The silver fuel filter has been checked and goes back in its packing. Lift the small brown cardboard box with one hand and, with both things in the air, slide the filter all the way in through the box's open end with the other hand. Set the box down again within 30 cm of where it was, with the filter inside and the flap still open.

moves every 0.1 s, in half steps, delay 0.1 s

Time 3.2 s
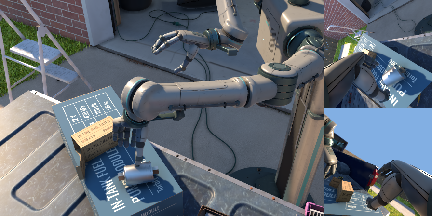C540 R503647474428561466436423499077t515502622i521594621m504594623r488594620l472594603e549602571 L477670406484594470524474406077t515498622i521407622m504406623r488406620l472406602e566633424

L490508498497510500500
hold
L501500499
hold
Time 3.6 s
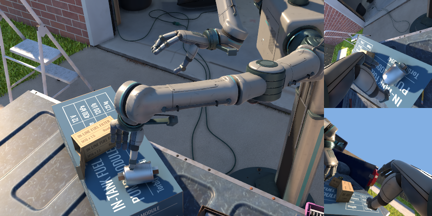C540 R503647474428561466436423499077t515502622i521594621m504594623r488594620l472594603e549602571 L475672406482594470518473405077t515498622i521407622m504406623r488406620l472406602e561634429

Lt500499500i500501500m500501500l500501500
L497510500t500497500i500502500r500503500l500502501
L496528498t500491501i500505501m500502500l500502501
L497544494499502499500t500497501i500503501m500501500
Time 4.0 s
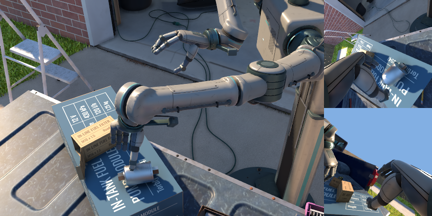C540 R503647474428561466436423499077t515502622i521594621m504594623r488594620l472594603e549602571 L475672406482594470518473405075t515497622i521408622m504407623r488406620l472407603e561634428

L501554489t500501500l500499500
L502554487t500499499i500504500m500505500r500504500l500504501
L501544489i500504500
L500528492t500497500m500505500r500504500l500503501
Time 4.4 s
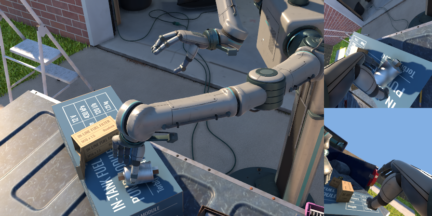C540 R503647474428561466436423499077t515502622i521594621m504594623r488594620l472594603e549602571 L475684404483594469517472405067t515493622i521413623m504410623r488411620l472410604e562638427

Lt500501500i500501500m500500499r500503500l500502501
Lt500495500i500504500m500501500
Lt500497500i500501500m500503500r500502500l500501500
R500500500 Lt500490500i500506500m500512500r500510500l500509502
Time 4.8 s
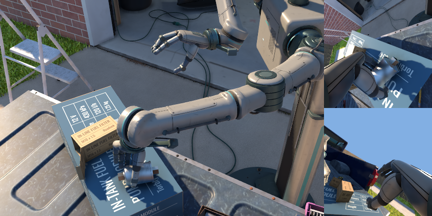C540 R503647474428561466436423499077t515502622i521594621m504594623r488594620l472594603e549602571 L475687403482594469517472405061t515490622i521417623m504413623r488414620l472413605e561640426

Li500506500r500504500
Lt500503500i500506500m500505500r500504500l500506502
Lt500499500i500502500m500499500r500505500l500504501
Lt500491499i500504500m500501500
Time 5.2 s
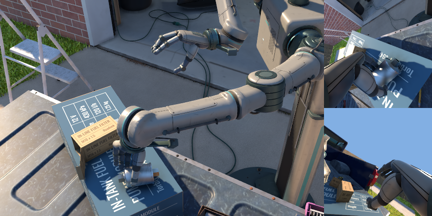C540 R502647474428561466436423499077t515502622i521594621m504594623r488594620l472594603e549602571 L475687403482594469517472405053t515489622i521421623m504421623r488420620l472421607e561640426

Lt501481497i500506500m500504499
Li500508500
Lt501482496i499512499m500508499r500503500l500503500
Lm500509499
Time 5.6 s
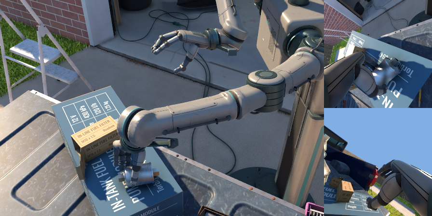C540 R503647474428561466436423499077t515502622i521594621m504594623r488594620l472594603e549602571 L475687403482594469517472405050t515484622i521420623m504420623r488425620l472423607e561640426

hold
Li500512499
L501494501
L501482501
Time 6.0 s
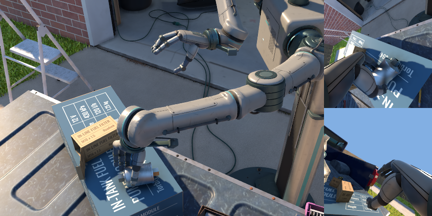C540 R503647474428561466436423499077t515502622i521594621m504594623r488594620l472594603e549602571 L475687403482594469517472405049t515485622i521421623m504421623r488427620l472426607e561640426

L500466506501496499500
R500500500499500501500 L501452513501494499500
L506448527500486497500
L511458542499476493500
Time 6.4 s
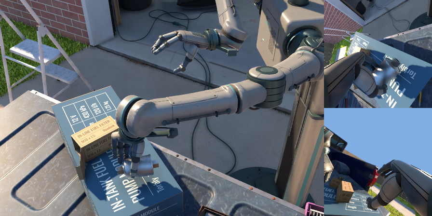C540 R502647474428560465436423500077t515502622i521594621m504594623r488594620l472594603e549602571 L475680404484594470519473406049t515485622i521421623m504421623r488427620l472426607e561637427

R503500500 L511470554498470491500
L511476560499466490500
L511478563499464490500
L511478563499464490500
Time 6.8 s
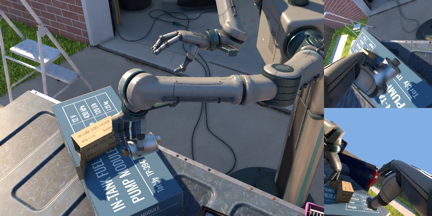C540 R503647474428560465436423500077t515502622i521594621m504594623r488594620l472594603e549602570 L478672417498594466540469413049t515485622i521421623m504421623r488427620l472426607e568633423

L512478562499464490500
L512478562499464490500
L512478562499464490500
L512478562499464490500
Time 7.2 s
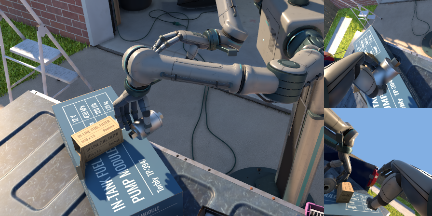C540 R503647474428560465436423500077t515502622i521594621m504594623r488594620l472594603e549602570 L481668428512593466557465426049t515485622i521421623m504421623r488427620l472426607e570630422

L512480562499464490500e492490510
L511478560499464490500
L511480560501464489500
L512478562499464490500
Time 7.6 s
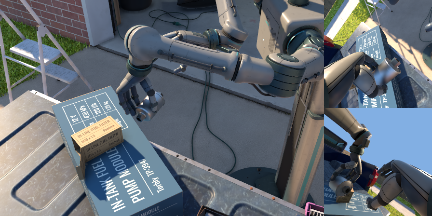C540 R503647474428560465436423500077t515502622i521594621m504594623r488594620l472594603e550602570 L485663444530591471574459447049t515485622i521421623m504421623r488427620l472426607e569627424

L513480559499466490500
L511478557499466490500
L509482549498472491500
L507488534500480494500
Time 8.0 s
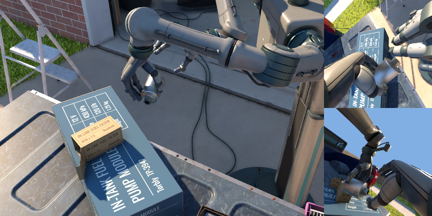C540 R503647474428560465436423500077t515502622i521594621m504594623r488594620l472594603e550602570 L488658457543588480582453468049t515485622i521421623m504421623r488427620l472426607e566623429

L505494517500490497500
hold
hold
hold
Rt500502500i500496501m500497500r500497500l501498501
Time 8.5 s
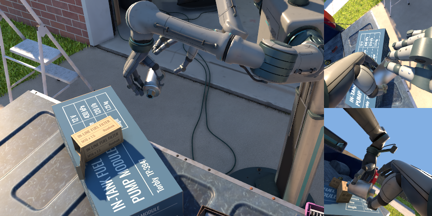C540 R503647474428560465436423500077t515502622i521594621m504594623r488594620l472594603e550602570 L488657460546587482583451473049t515485622i521421623m504421623r488427620l472426607e565621431

R494508497500498500500
R488516489t500502500i500497501 L500498500500498500500
R482524484500498500500
R474530480t500501500
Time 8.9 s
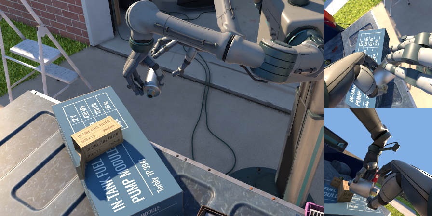C540 R501649472428560465436423499072t515504622i521590623m504591623r488592620l472592603e549603570 L488657460546587483583451474049t515485622i521421623m504421623r488427620l472426607e565621431

R470532481
R470528484t500504500i500495500m500495500r500496500l500496501
R475522487t500504500
R482514492t500504500m500495500r500496500
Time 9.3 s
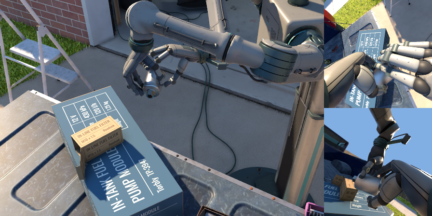C540 R494656468429560464436423499067t515506622i521587623m504588623r488590620l472589604e546608565 L488657460546587483583451474049t515485622i521421623m504421623r488427620l472426607e565621431

R492506497t500503500i500499500r500497500l500501500
Rt500503500i500497500l500499501
Rt500501500i500500501l500502500
Rt500502500i500495500m500498500r500492500l500491502
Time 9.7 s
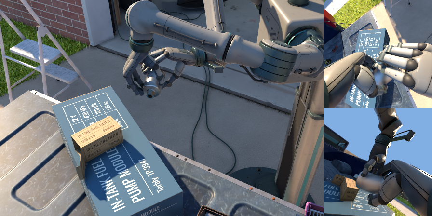C540 R493657467429560464436423499059t515510622i521584623m504585623r488586620l472588605e545610564 L488657460546587483583451474049t515485622i521421623m504421623r488427620l472426607e565621431

R500500500t500503500i500495500m500495500r500496500l500496501
Rt500504500i500493500r500496500l500491502
Rm500495500r500495500
Rt500498500i500501500m500495500l500501500 Lt499483496m501508498
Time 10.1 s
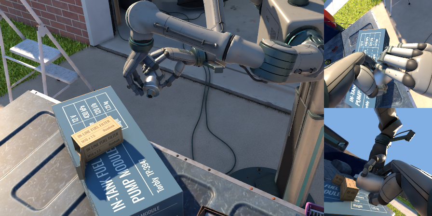C540 R493657467429560464436423499053t515512622i521579623m504581623r488581620l472581606e545610564 L488657460546587483583451474049t515485622i521421623m504421623r488427620l472426607e565621431

Rt500503500i500499500m500499500r500495500l500498501
Rt500511499i500495500m500499500
Rt501518497i500491499m500498499
Rt501517497i500490499
